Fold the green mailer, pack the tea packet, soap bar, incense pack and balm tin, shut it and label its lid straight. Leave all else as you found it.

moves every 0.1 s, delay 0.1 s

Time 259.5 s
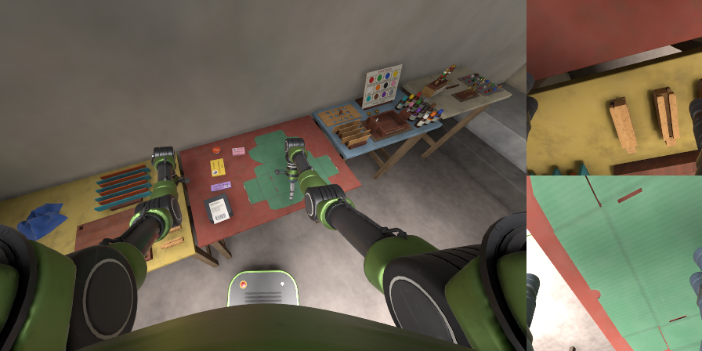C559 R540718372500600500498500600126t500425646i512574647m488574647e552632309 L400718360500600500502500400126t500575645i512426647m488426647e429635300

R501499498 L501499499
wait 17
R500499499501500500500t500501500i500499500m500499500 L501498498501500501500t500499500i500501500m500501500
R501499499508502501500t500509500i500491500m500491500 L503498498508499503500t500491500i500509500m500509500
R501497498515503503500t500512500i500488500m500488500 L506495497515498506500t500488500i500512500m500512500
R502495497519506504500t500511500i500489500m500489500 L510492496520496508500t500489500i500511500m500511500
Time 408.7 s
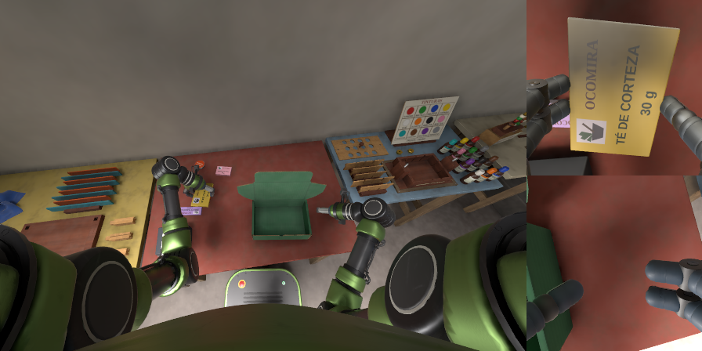C558 R578691325504594534600499491047t500468629i512531630m488531630e550653231 L435699349497600506600503495075t500548645i512456647m488456647e443653267

L551487457
L551487457
L552487457
L552487457
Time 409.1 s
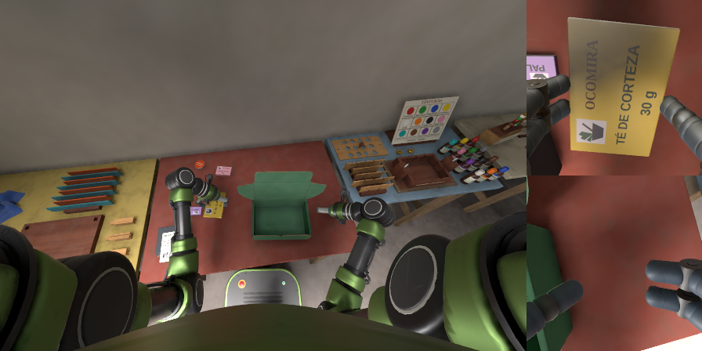C558 R578691326504594534600499491047t500468629i512531630m488531630e550653231 L453695334497600506600503495075t500548645i512456647m488456647e449655250

L552487458
L552488459
L554489463
L558492472
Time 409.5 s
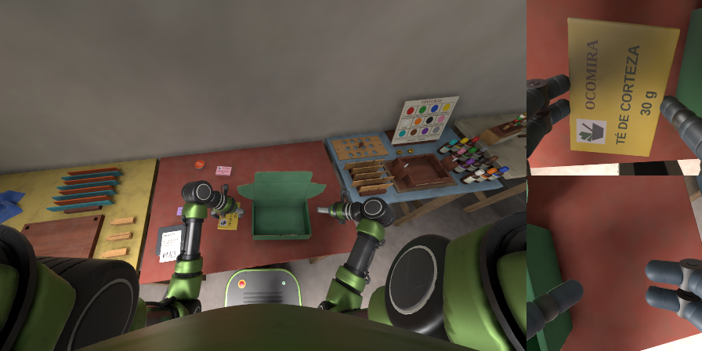C558 R578691326504594534600499491047t500468629i512531630m488531630e550653232 L471691320497600505600503495075t500548645i512456647m488456647e450655236

L562495483500499499500
L565498496500498499500
L567501505500497499500
L568502510500497499500
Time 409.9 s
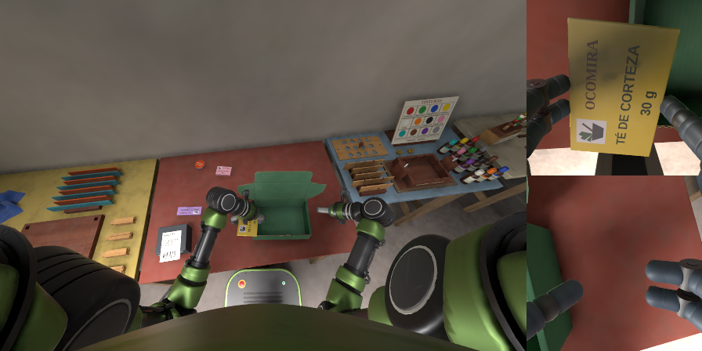C558 R578691326504594534600499491047t500468629i512531630m488531630e551653232 L492689315497600505600504496075t500548645i512456647m488456647e446655234

L568503511500497499500
L567503512500497499500
L564505511500497499500
L545519508
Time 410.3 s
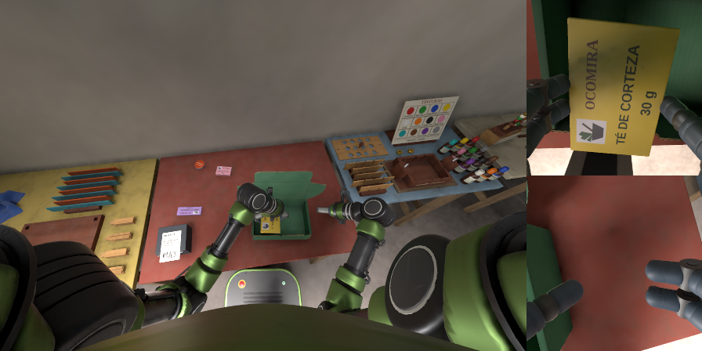C558 R578691326504594534600499491047t500468629i512531630m488531630e550653232 L515690319497600505600503500075t500548645i512456647m488456647e450656246

L524535504
L507547502
L500550500
L498546500
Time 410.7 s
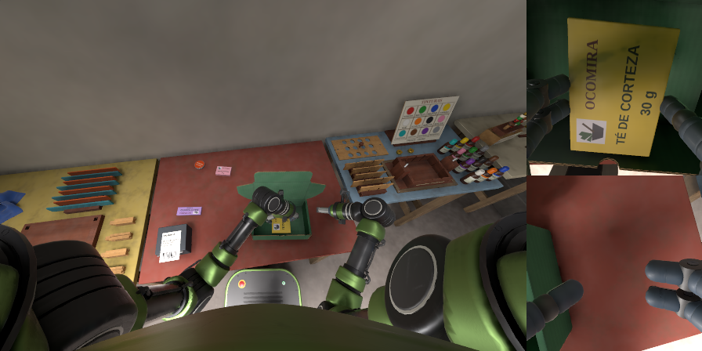C558 R578691326504594534600499491047t500468629i512531630m488531630e550653231 L524702321497600505600503501075t500548645i512456647m488456647e454655251

L499538499t500493500i500506500m500506500
L500523500t500498500i500502500m500502500
L500510499t500501500i500499500m500499500
Lt500502500i500498500m500498500
